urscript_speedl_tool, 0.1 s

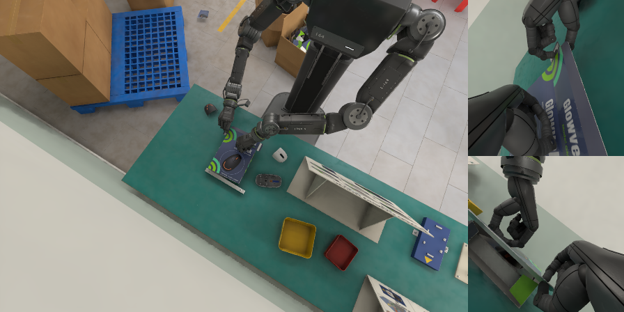R -38 948 410, -16 69 -70, -15 -72 -67, 0, tips 16 31 90, 16 43 90, 5 37 53, -9 36 47, -18 35 43. L 37 953 329, -3 94 -34, 100 2 -2, 0, tips 14 -33 89, 17 -41 90, 5 -38 55, -8 -35 49, -18 -34 45. Base. Camera 1776, -1 95 30, 100 1 0

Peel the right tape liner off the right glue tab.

speedl(in_tool([0.000, 0.000, 0.000, 0.00, 0.00, 0.00]), a=5) # right
rq_move(255) # right
set_thumb([0.000, 0.000, 0.000]) # right
set_index([0.000, 0.000, 0.000]) # right
set_middle([0.000, 0.000, 0.000]) # right
set_ring([0.000, 0.000, 0.000]) # right
set_little([0.000, 0.000, 0.000]) # right
speedl(in_tool([0.000, 0.000, 0.000, 0.00, 0.00, 0.00]), a=5) # left
rq_move(255) # left
set_thumb([0.000, 0.000, 0.000]) # left
set_index([0.000, 0.000, 0.000]) # left
set_middle([0.000, 0.001, -0.009]) # left
set_ring([0.001, -0.009, -0.012]) # left
set_little([0.000, 0.000, 0.000]) # left
set_base([0.000, 0.000, 0.00])
